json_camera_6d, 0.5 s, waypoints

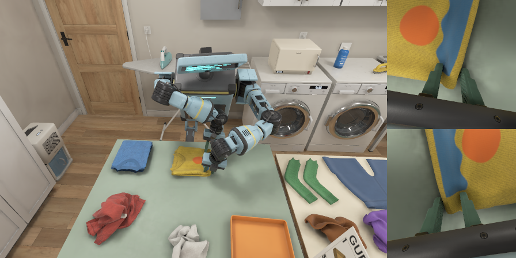R 87 122 1209, -22 89 41, -97 -20 -9, 29. L 79 208 1101, -19 59 78, 97 21 8, 30. Base. Camera 869, -1 -78 -62
{"right": {"position": [0.087, 0.122, 1.209], "rotation": [0.000, 0.418, -0.909, -0.975, -0.204, -0.093], "gripper": 0.029}, "left": {"position": [0.079, 0.208, 1.101], "rotation": [0.120, -0.777, 0.618, 0.974, 0.214, 0.080], "gripper": 0.030}, "base": [0.000, 0.000, 0.000]}

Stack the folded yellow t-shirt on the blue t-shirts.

{"right": {"position": [0.080, 0.123, 1.210], "rotation": [0.030, 0.432, -0.901, -0.939, -0.297, -0.174], "gripper": 0.011}, "left": {"position": [0.071, 0.210, 1.104], "rotation": [0.149, -0.771, 0.619, 0.938, 0.308, 0.159], "gripper": 0.011}, "base": [0.000, 0.000, 0.000]}
